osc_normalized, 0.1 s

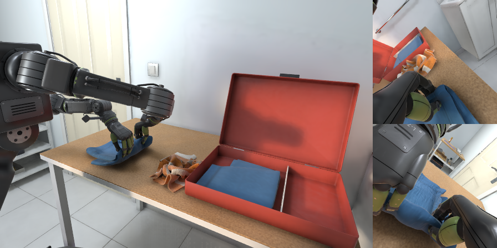R 469 -193 63, 0 7 -100, 6 100 7, 5, tips 16 41 123, 21 60 125, 4 61 125, -13 60 121, -28 58 109. L 327 -200 61, 0 -5 -100, -1 100 -5, 2, tips 16 -42 122, 21 -60 126, 3 -59 126, -13 -56 122, -27 -55 110. Base. Camera -293 -843 501, 84 44 -33, 48 -88 4

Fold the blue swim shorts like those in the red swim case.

[-0.001, -0.038, -0.019, 0.000, 0.000, 0.000, 1.00, 0.000, 0.000, 0.000, 0.000, 0.000, 0.000, 0.000, 0.000, 0.000, 0.000, 0.000, 0.000, 0.000, 0.000, 0.000, -0.003, -0.039, -0.019, -0.004, -0.001, -0.001, 1.00, 0.000, 0.000, 0.000, 0.000, 0.000, 0.000, 0.000, 0.000, 0.000, 0.000, 0.000, 0.000, 0.000, 0.000, 0.000, 0.000, 0.000, 0.000]
